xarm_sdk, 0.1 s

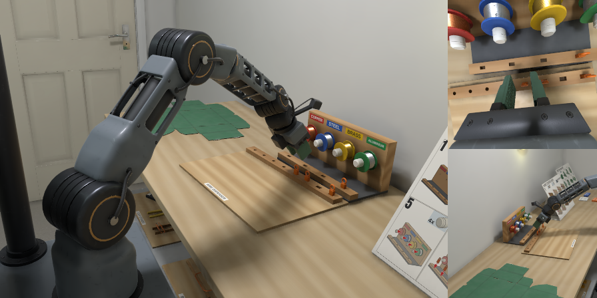R 649 232 893, 59 5 -81, 8 -100 0, 30. Base. Camera -4 -639 1314, 40 84 -37, 90 -43 2
arm.set_servo_cartesian([649.0, 231.5, 893.3, 179.7, -36.0, 5.0])
arm.set_gripper_position(270)
base.move(0.0, 0.0, 0.0)

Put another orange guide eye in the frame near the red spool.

arm.set_servo_cartesian([647.9, 233.1, 884.9, 179.8, -35.9, 5.0])
base.move(0.1, 0.0, 0.0)
